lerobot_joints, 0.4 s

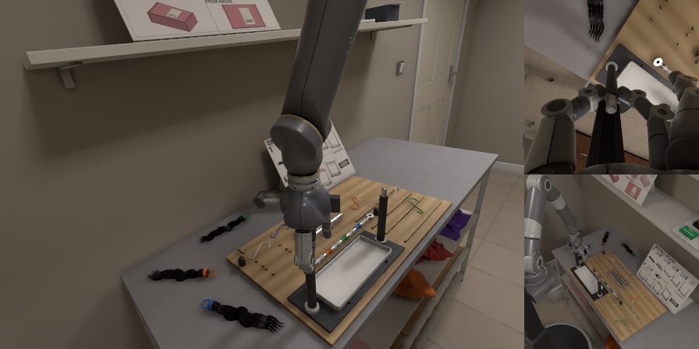R joints -27 43 -13 119 21 24 64, 493 124 177, 0 0 -100, 22 -97 0, 16, tips 0 -21 175, 30 94 176, 0 18 177, -30 94 176. Torso joints 990. Base. Camera 314 541 588, 49 -76 -42, -86 -49 -12
{"j1.pos": -27.3, "j2.pos": 43.2, "j3.pos": -12.9, "j4.pos": 119.2, "j5.pos": 20.6, "j6.pos": 23.7, "j7.pos": 63.8, "grip.pos": 11, "thumb_x.pos": 0.0, "thumb_y.pos": -20.9, "thumb_z.pos": 175.4, "index_x.pos": 30.3, "index_y.pos": 94.1, "index_z.pos": 176.0, "middle_x.pos": 0.0, "middle_y.pos": 18.4, "middle_z.pos": 177.4, "ring_x.pos": -30.3, "ring_y.pos": 94.2, "ring_z.pos": 176.3, "t1.pos": 989.7, "forward.pos": 0.0, "left.pos": 0.0, "turn_left.pos": 0.0}

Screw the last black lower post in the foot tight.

{"j1.pos": -37.1, "j2.pos": 45.3, "j3.pos": -23.8, "j4.pos": 119.5, "j5.pos": 37.3, "j6.pos": 28.0, "j7.pos": 96.5, "grip.pos": 1, "thumb_x.pos": 0.0, "thumb_y.pos": -9.3, "thumb_z.pos": 171.3, "index_x.pos": 30.3, "index_y.pos": 94.1, "index_z.pos": 175.9, "middle_x.pos": 0.0, "middle_y.pos": 2.8, "middle_z.pos": 171.3, "ring_x.pos": -30.3, "ring_y.pos": 94.1, "ring_z.pos": 176.3, "t1.pos": 989.3, "forward.pos": -0.1, "left.pos": 0.0, "turn_left.pos": 0.0}
